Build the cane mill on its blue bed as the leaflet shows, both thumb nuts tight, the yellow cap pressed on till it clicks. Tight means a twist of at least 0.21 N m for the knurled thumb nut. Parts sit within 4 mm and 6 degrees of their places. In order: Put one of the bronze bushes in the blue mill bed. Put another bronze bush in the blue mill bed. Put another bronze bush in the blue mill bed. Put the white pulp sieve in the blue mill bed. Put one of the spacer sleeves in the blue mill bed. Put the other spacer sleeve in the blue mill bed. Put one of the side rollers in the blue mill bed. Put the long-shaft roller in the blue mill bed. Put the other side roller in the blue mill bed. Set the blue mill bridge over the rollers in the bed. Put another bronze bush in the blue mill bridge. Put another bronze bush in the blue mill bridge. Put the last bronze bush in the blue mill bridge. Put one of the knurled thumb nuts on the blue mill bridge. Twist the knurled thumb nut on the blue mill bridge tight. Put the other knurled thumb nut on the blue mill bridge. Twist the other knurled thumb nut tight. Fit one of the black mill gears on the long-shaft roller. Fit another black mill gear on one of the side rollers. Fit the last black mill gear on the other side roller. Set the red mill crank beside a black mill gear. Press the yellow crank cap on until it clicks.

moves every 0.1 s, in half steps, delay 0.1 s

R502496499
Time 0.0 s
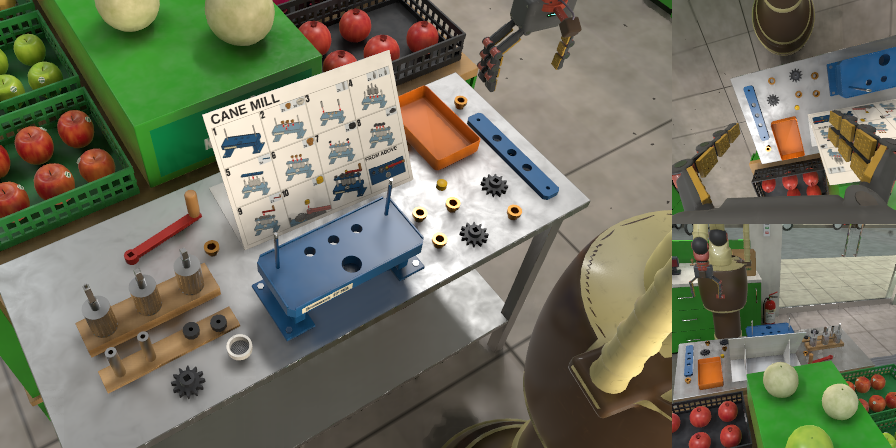C553 R592713498500600500406500465132e614567430

B502504504
B507515515
B513529529
B519540540
R485500495 B522548547
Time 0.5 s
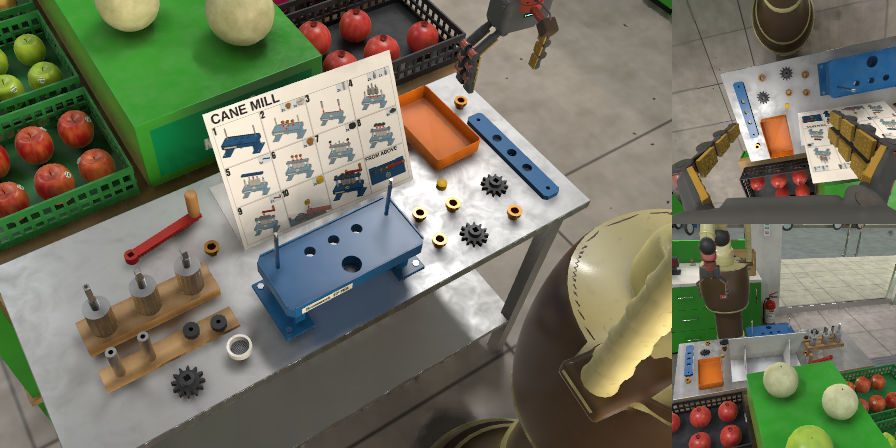C553 R576713496499600500408499460132e604567430

B522550549
B520546545
B517537537
B511524525
hold
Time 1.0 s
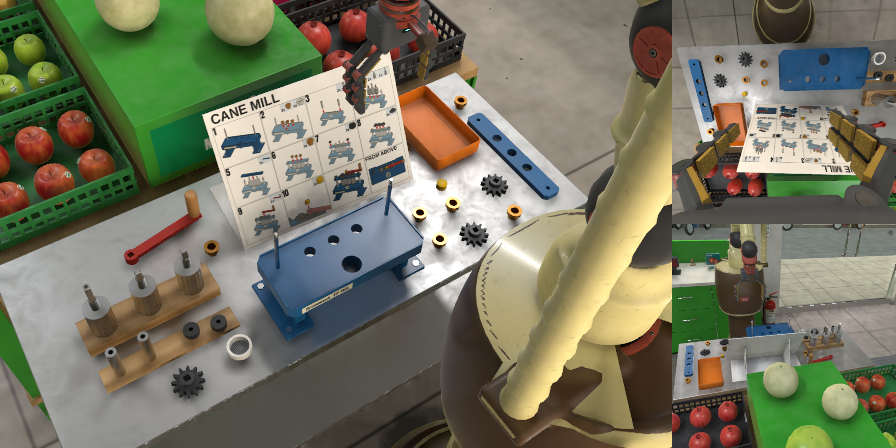C553 R531713486501600500416501446132e569567424

hold
hold
hold
hold
hold
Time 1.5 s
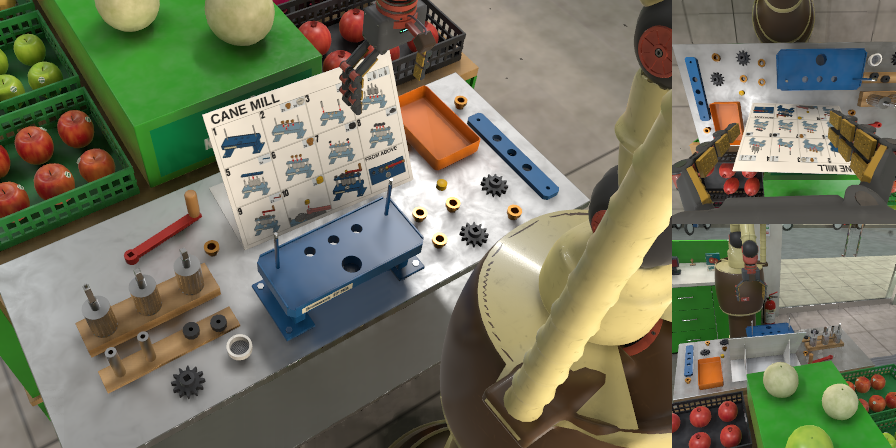C553 R529713485500600500416500445132e566567424

hold
hold
hold
hold
hold
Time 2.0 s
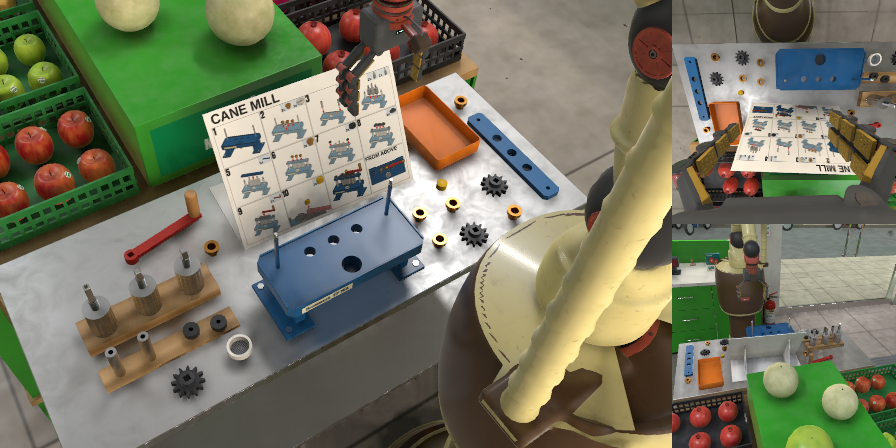C553 R528713485500600500417500445132e566567424

R501506498e494514507
R501520498e496528507
R502534499e496542507
R504544499e495548509
R504550499e492552512
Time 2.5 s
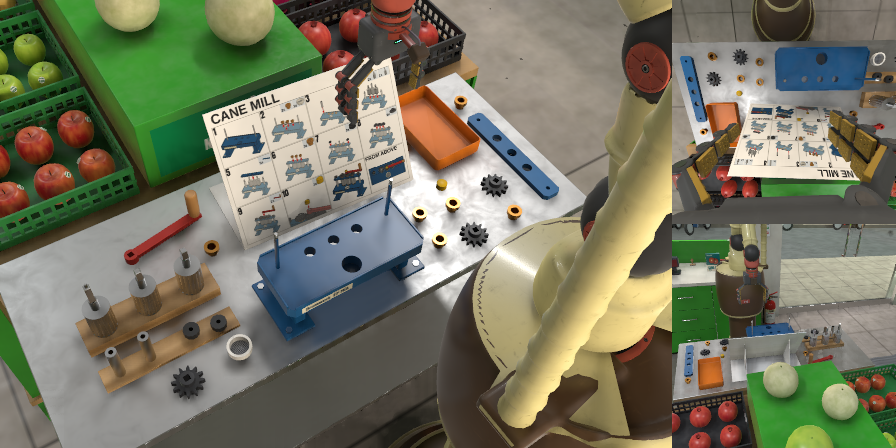C553 R528719485500600500417500445132e565572424

R502544499e493548508
R502538501e496546505
R502538499e496546505
R502538499e496546505
R502536499e496546505
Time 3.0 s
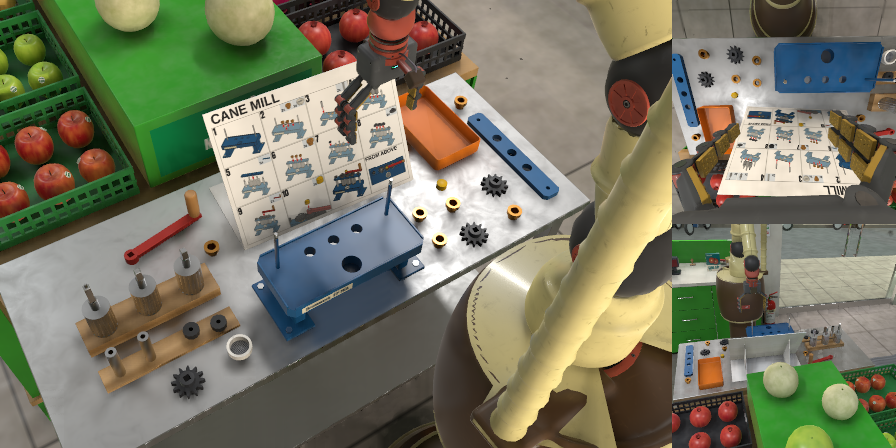C553 R528731485500600500417500445132e565584425

R502536499e496546505
R502538499e496546507
R502534499e496544505
R502524501e500538500
hold
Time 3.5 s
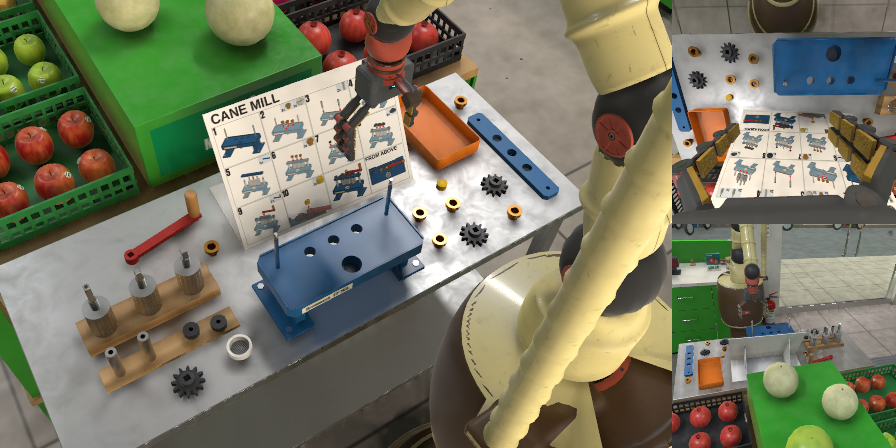C553 R528742485500600500417500445132e565595424

R504498499
hold
hold
hold
R471502491500504500484
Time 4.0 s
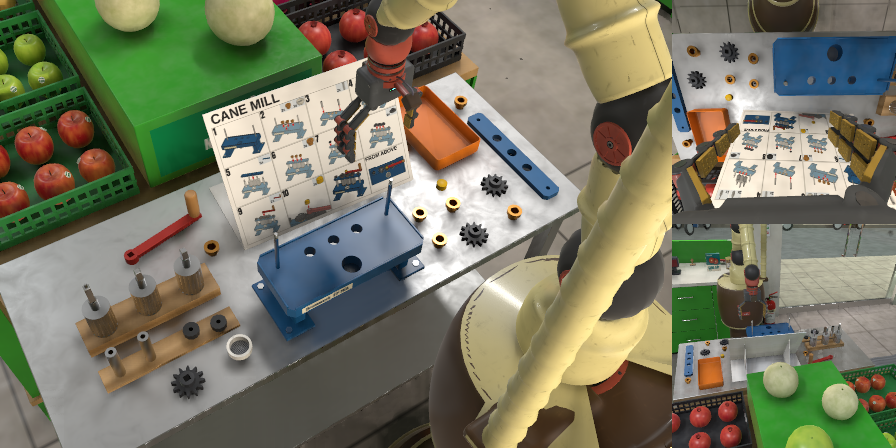C553 R528743485500600500417500445132e566597424

R438504484500510500461
R413512478500512500500
R403522475500514500460
R402530473500516500500
R402534473501514502460
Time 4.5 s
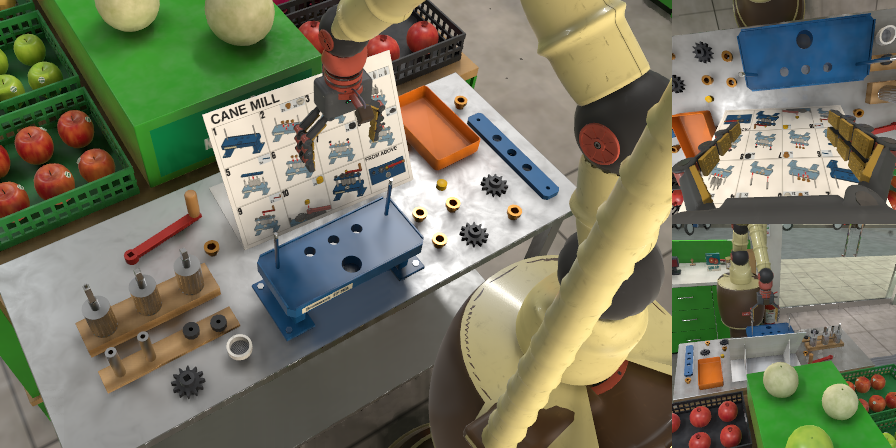C553 R508747480502600500411501454126e556601424

R404538473501514504460
R406540474499514504460
R405542476499514502460
R405542476499514502460
R405542476501514504461
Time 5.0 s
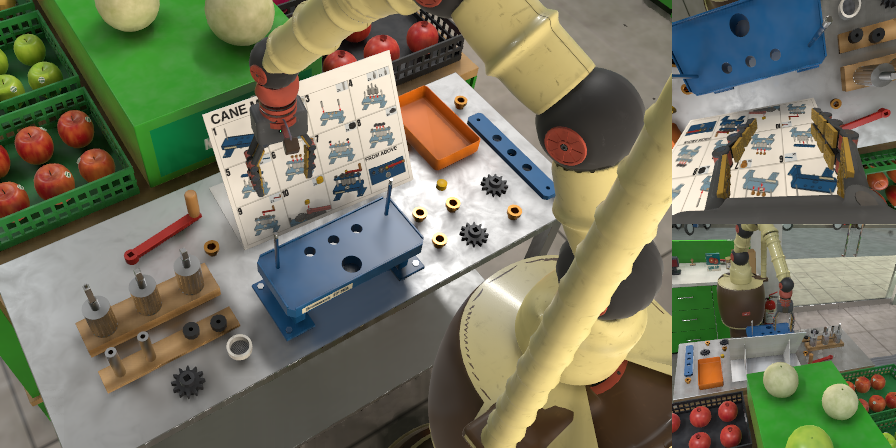C553 R481758473502600500406502467082e538612426

R405542476501514504500
R407544476501514502500
R409546477499514502500
R420552480499514504500
R438554486501512504500
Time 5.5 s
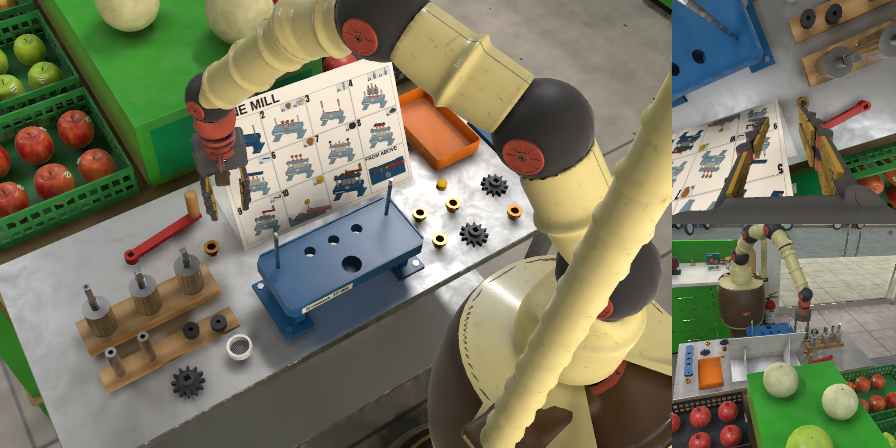C553 R455771467502600500402501480048e520628425

R462550489501508502500
R479544492
R492544498
R498546499
R502544501
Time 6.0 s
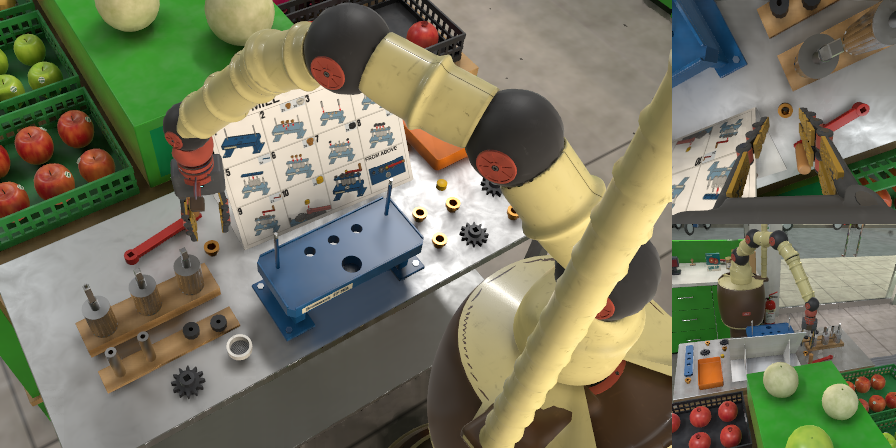C553 R446785465501600500401501484048e511641426

R502540499
R502522501
R502506499
hold
R504496499
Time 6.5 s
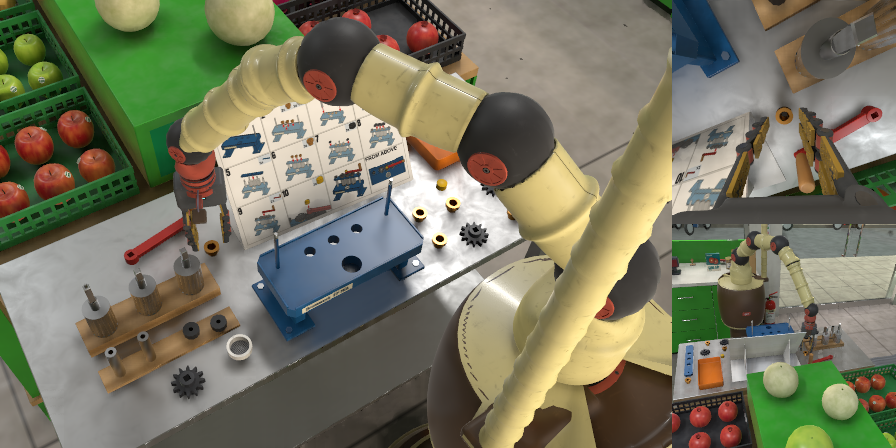C553 R446793465501600500401501484048e509648427

hold
hold
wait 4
R504494499
R505492497
hold
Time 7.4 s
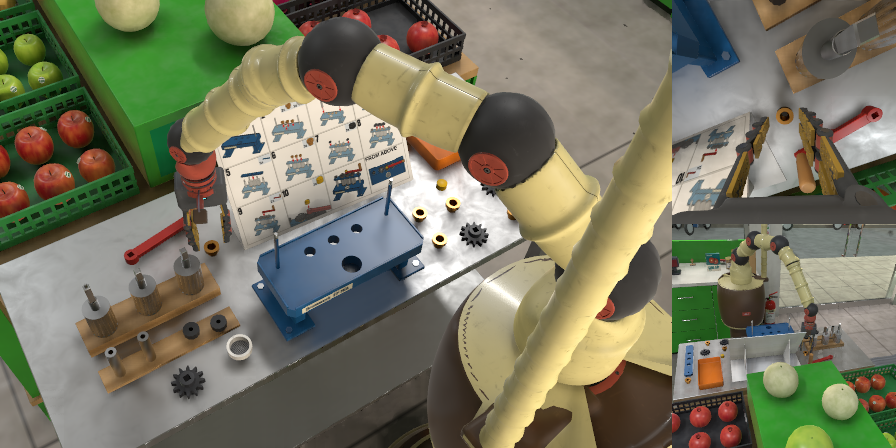C553 R446793465500600500401500484048e509648427

hold
hold
R501510498
R501522498499500502500
R503528497
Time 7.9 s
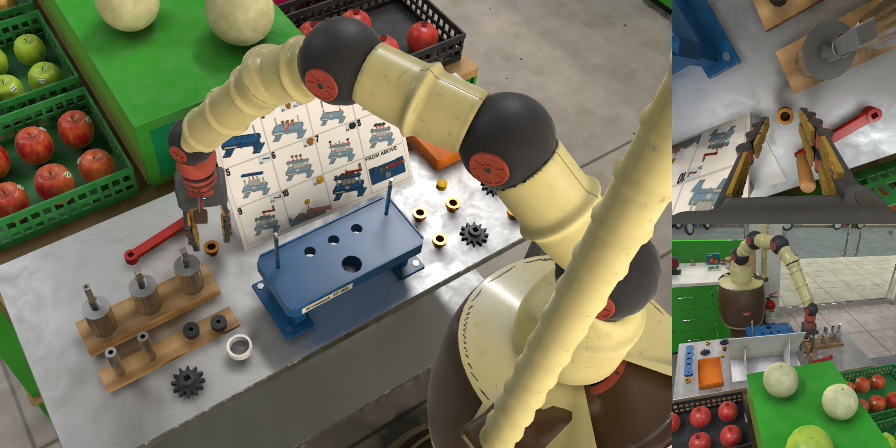C553 R446793465500600500401500484048e509648427

R502522499
R502512499
hold
hold
R502496499500500500460
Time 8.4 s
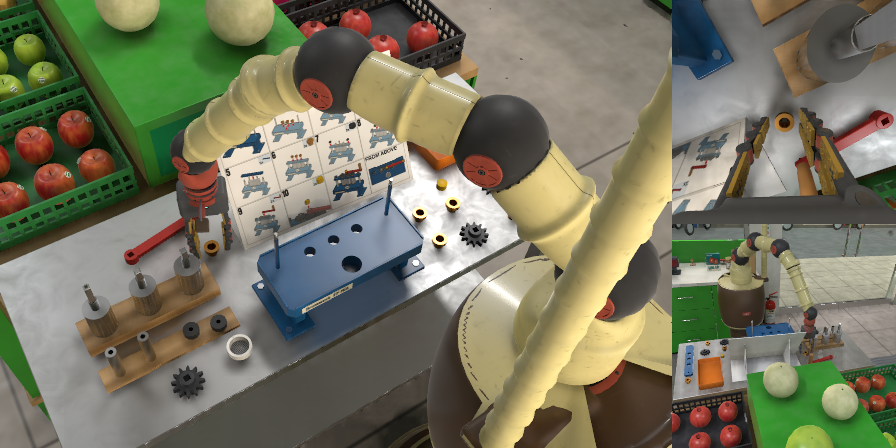C553 R446799464500600500401500484048e508652428

R502496501500500500460
R502496501500500500460
hold
R504496499500500500460
R502496499500500500460
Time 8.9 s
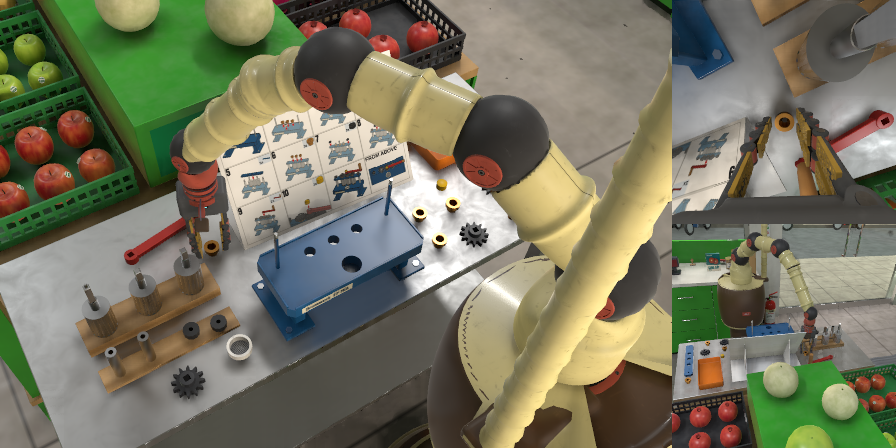C553 R446799464500600500401500484036e508652428

R502496499
hold
hold
hold
R502464499
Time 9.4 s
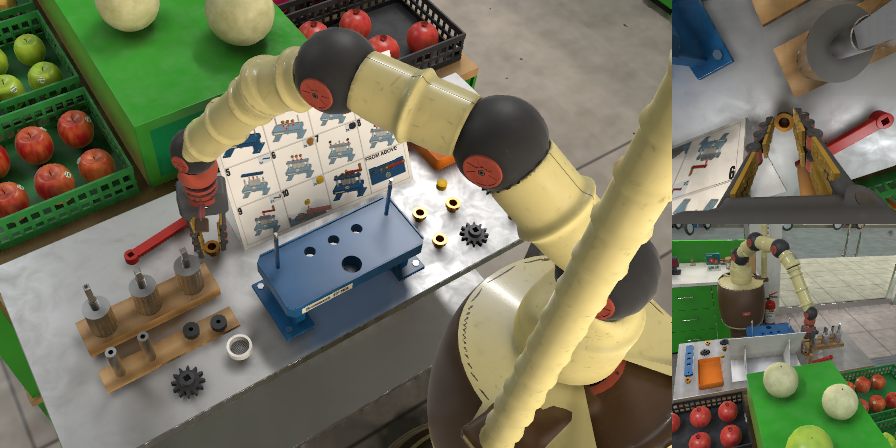C553 R446799464500600500401500484030e508652428

R502432499
R502402501
R510394501
R522394509500496500500
R542404515500492500500
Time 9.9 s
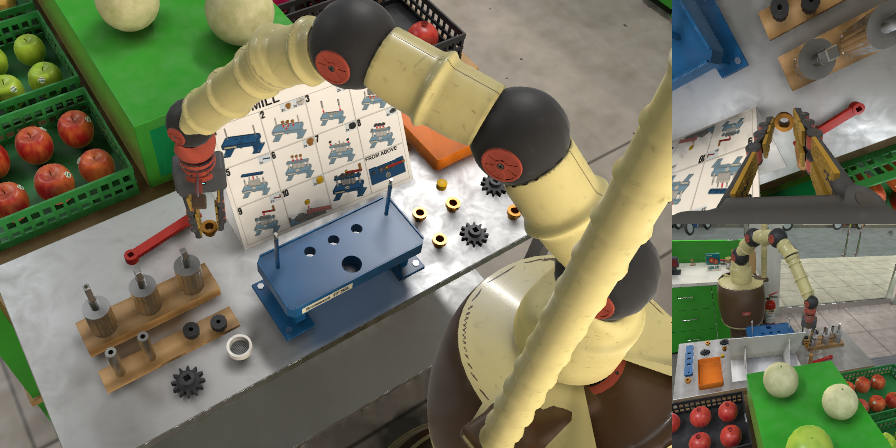C553 R447778465499600500401499484030e512639425

R566422522498488499500
R585440523499486498500
R600468515499482498500
R606486502501480498500
R606500481501478498500
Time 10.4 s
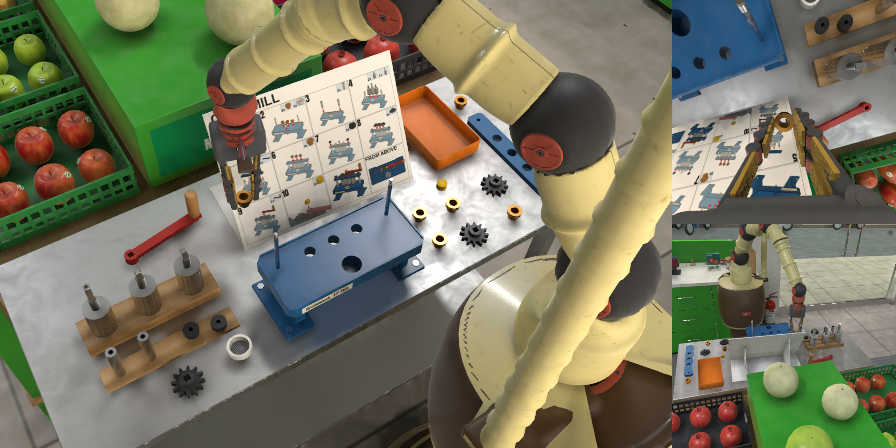C553 R468764469499600500404499471030e527621425

R598504465501478498500
R591510446501478498500
R580512434500480500500
R567514428500482500500
R554514433499486498500
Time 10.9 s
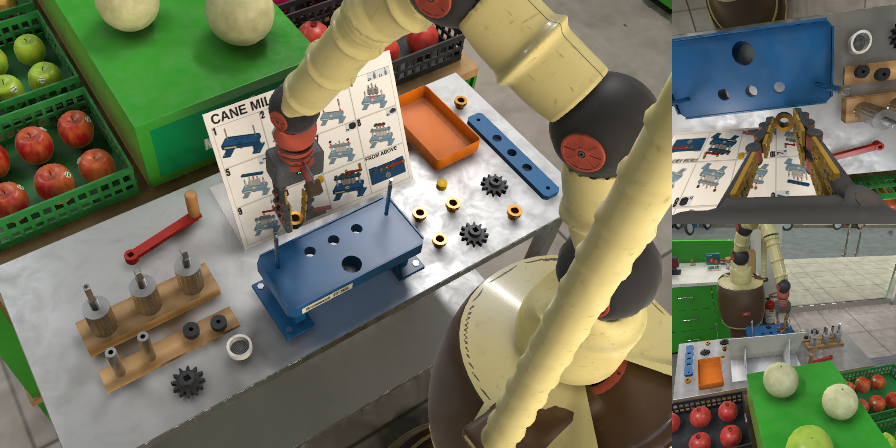C553 R492767457499600501412499453030e538612420

R534520456499492498500
R516524480498496499500
R506516495
R504504499
R504498499
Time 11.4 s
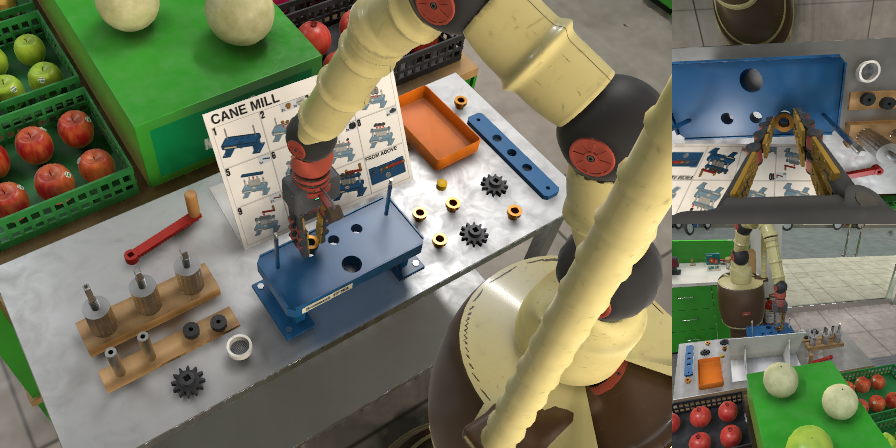C553 R497772449500600500415500448030e539612418

R505498497
hold
R502498499
hold
hold
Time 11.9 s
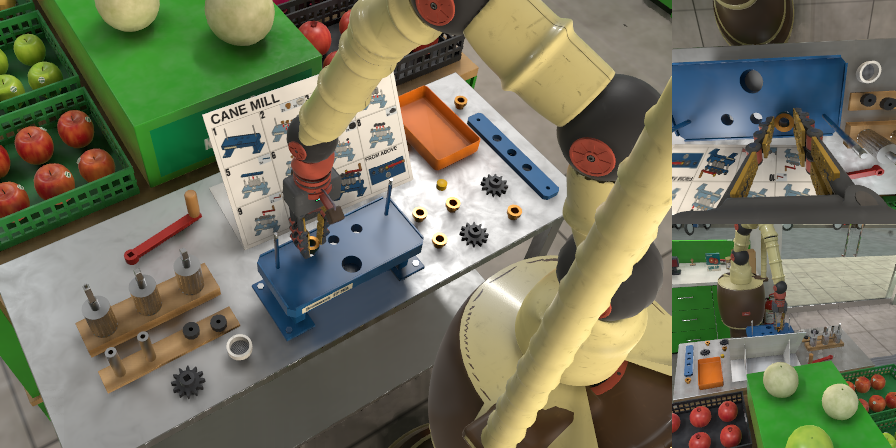C553 R498773449500600500415500448030e539612418

hold
R500498500
R498500499
R499502498
R501504498
R502506499
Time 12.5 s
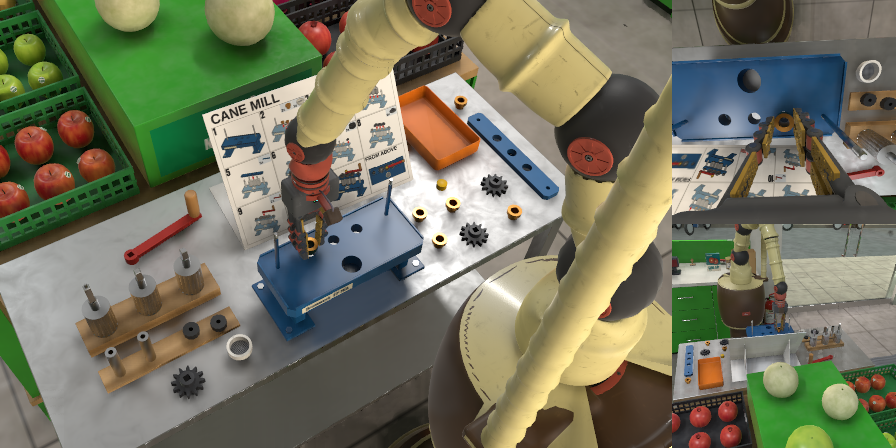C553 R497774448500600500415500448030e538612418

R504506501
R502506499
R502508499
R502508499
R502506499
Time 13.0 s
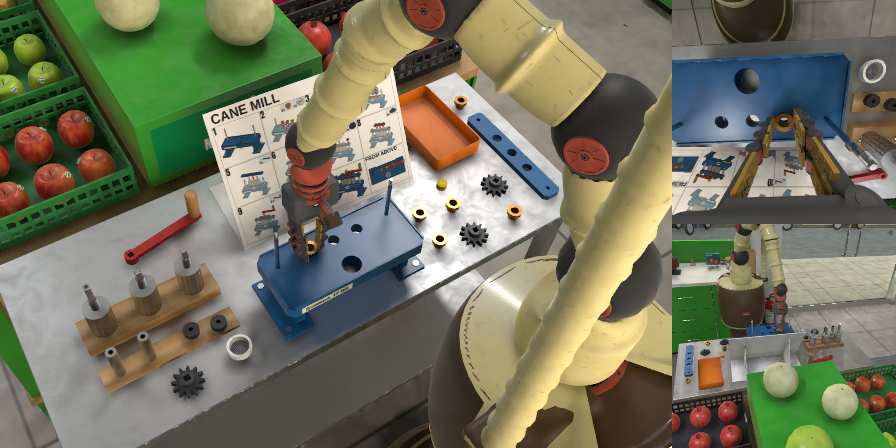C553 R497776448500600500415500448030e537614419

R502504499500500500514
hold
hold
hold
hold
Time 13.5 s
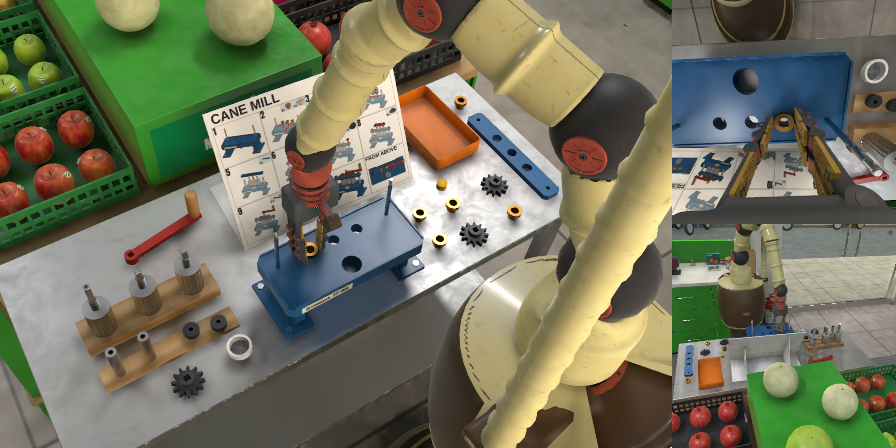C553 R497777448500600500415500448038e536615420

hold
hold
hold
R507476498
R518454497
R545450490
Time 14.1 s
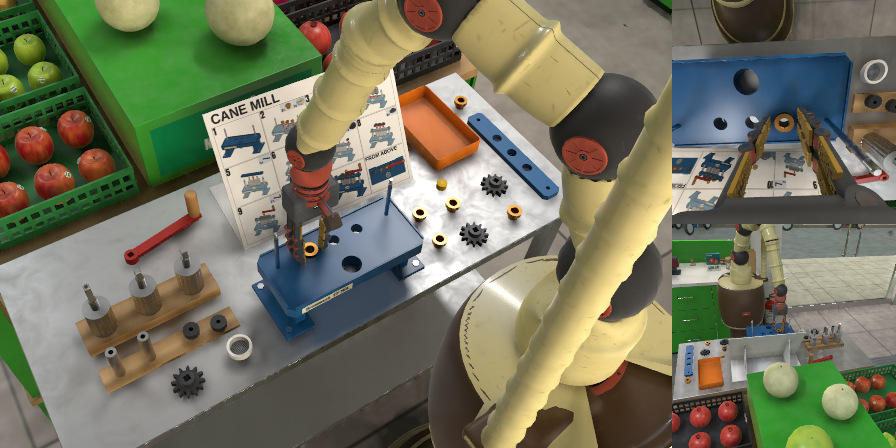C553 R497776448500600500415500448044e537614419

R574462482500500500503
R593472482
R600476486
R602480493
R599478503
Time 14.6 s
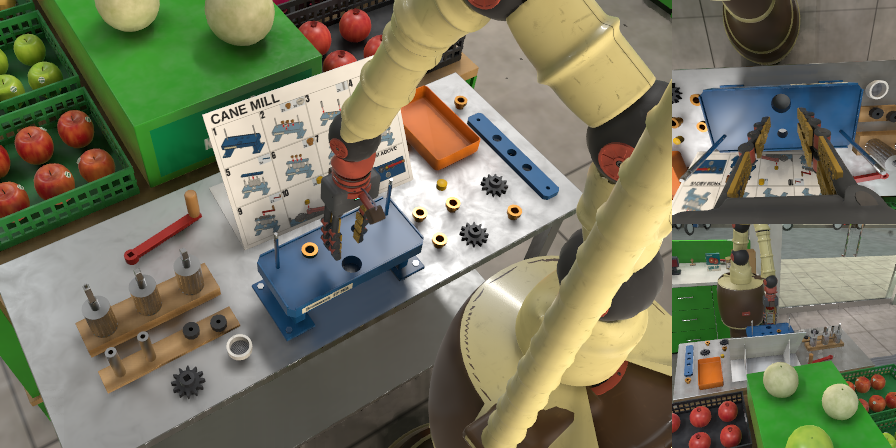C553 R514767445499600500415499448044e551603414

R599478517
R597480531
R588480549
R577478565
R562480579
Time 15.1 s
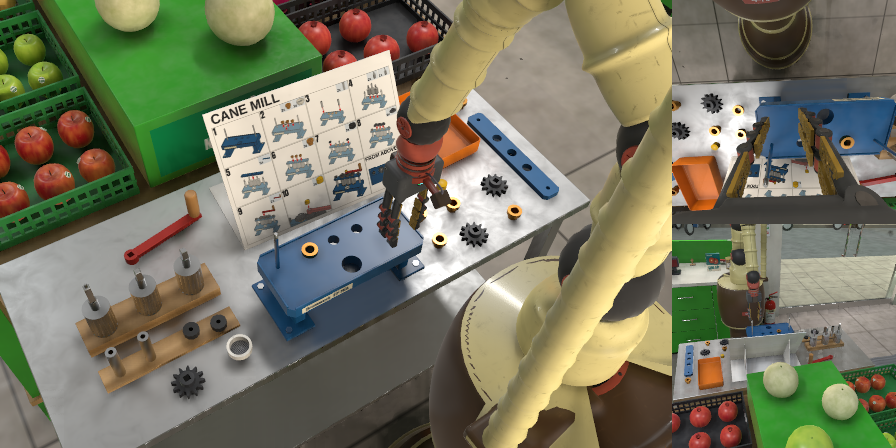C553 R542762451498600500415499448047e567598416

R551486588
R538504595
R530522595
R521538592
R515552584
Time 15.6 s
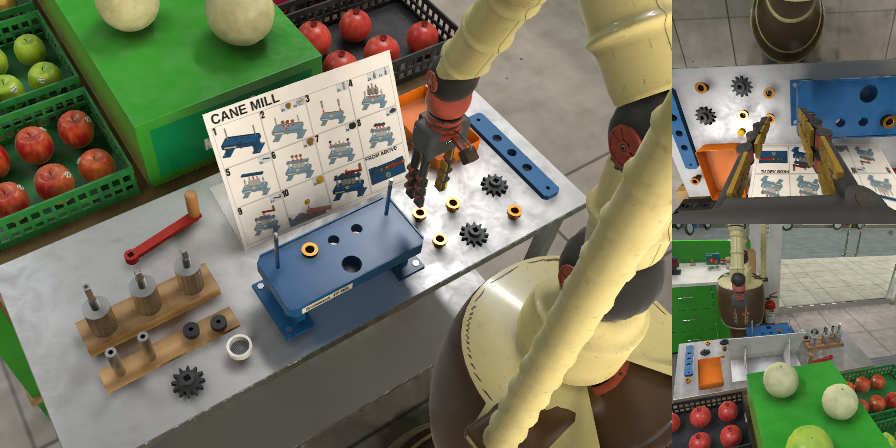C553 R554762474499600499415499448047e574601428

R511572562
R507586540
R503588518
R501582504
R501566498
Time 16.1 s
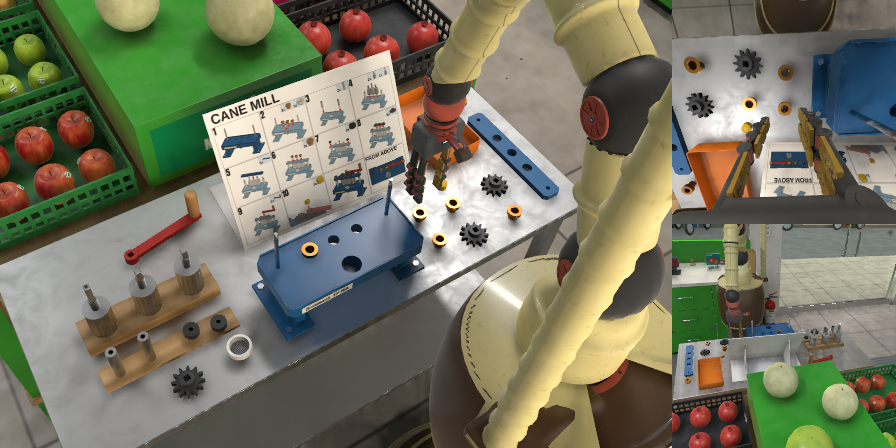C553 R557781489500600499415499448047e571618447

R501546498
R500524500
hold
hold
hold
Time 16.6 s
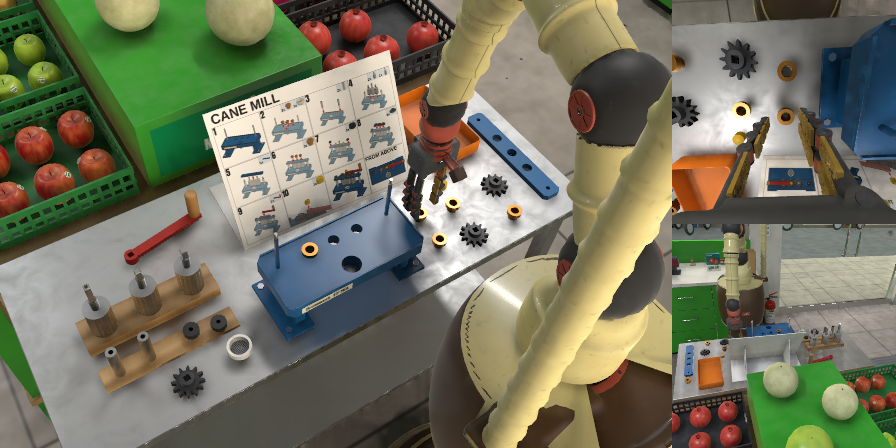C553 R557793489500600500415500448047e569626453

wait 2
R501498498
R499500498
hold
R499498498
hold
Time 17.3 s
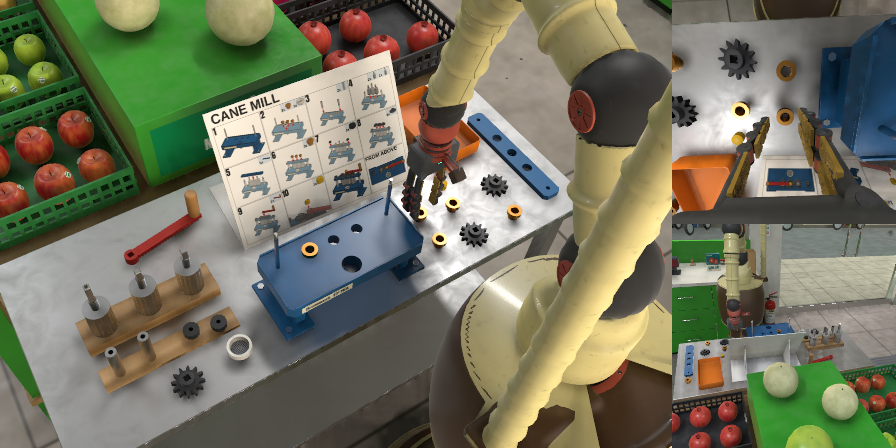C553 R556793489500600500415500448047e569626453

hold
hold
R501510498
R499524498
R499528498
R499522498
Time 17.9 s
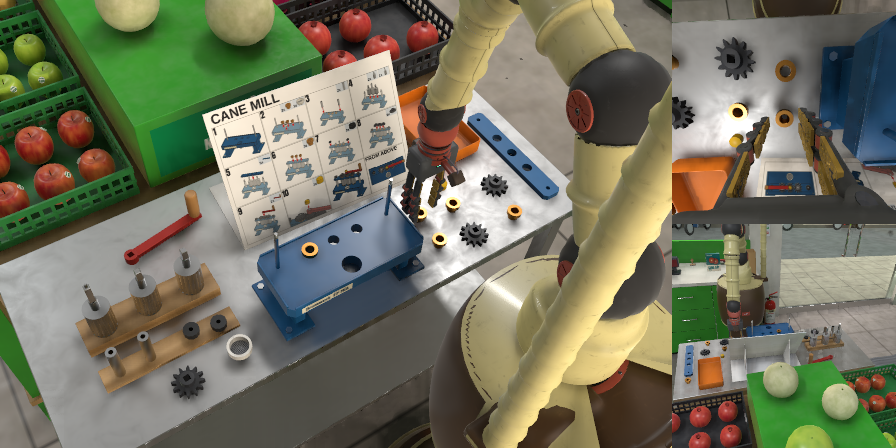C553 R556796489500600500415500448047e568629454

R501512496
hold
hold
R500496500500500500460
R500496500500500500460
